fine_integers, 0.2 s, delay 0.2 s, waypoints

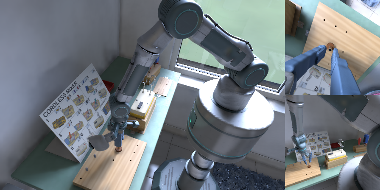R 490 236 873, -1 0 -100, -4 100 0, 19. Base. Camera 351 767 1661, 8 -75 -66, -97 -20 10
48982,23579,87343,682,-31299,54,1949,0,0,0

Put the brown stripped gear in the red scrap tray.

49022,23383,84343,683,-31300,57,1949,-3,-51,2
